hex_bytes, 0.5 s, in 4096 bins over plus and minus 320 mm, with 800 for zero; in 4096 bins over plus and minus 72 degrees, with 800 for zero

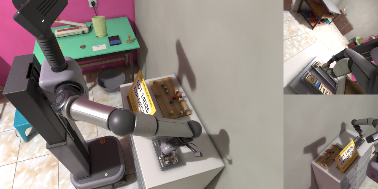R 97 821 327, 0 100 0, -97 0 -25, 5, tips 13 27 104, 13 50 105, 5 38 53, -8 35 47. Base. Camera 899, -1 76 65, 100 2 0

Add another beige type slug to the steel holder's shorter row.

80380184B7F17F980FFFF800800800800800800800800800800800800800800800
